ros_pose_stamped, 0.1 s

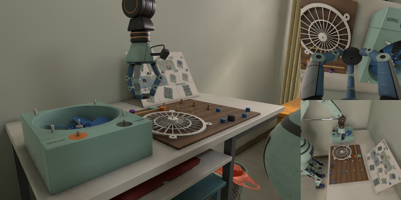R 437 99 139, -2 0 -100, 36 93 -1, 49, tips 0 -31 146, 28 17 146, -29 17 147. Base. Camera -65 481 255, 75 -62 -22, -64 -77 -2
pose: {position: {x: 0.4370, y: 0.0991, z: 0.1385}, orientation: {x: -0.185, y: -0.983, z: 0.004, w: 0.008}}
gripper: {position: 0.0492}
thumb: {thumb_x: 0.0000, thumb_y: -0.0310, thumb_z: 0.1465}
index: {index_x: 0.0285, index_y: 0.0166, index_z: 0.1462}
middle: {middle_x: -0.0291, middle_y: 0.0172, middle_z: 0.1470}
base: {forward: 0.0000, left: 0.0000, turn_left: 0.000}

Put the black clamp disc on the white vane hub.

pose: {position: {x: 0.4501, y: 0.1573, z: 0.1432}, orientation: {x: -0.185, y: -0.983, z: -0.001, w: 0.008}}
gripper: {position: 0.0341}
thumb: {thumb_x: 0.0000, thumb_y: -0.0277, thumb_z: 0.1460}
index: {index_x: 0.0245, index_y: 0.0149, index_z: 0.1452}
middle: {middle_x: -0.0240, middle_y: 0.0149, middle_z: 0.1459}
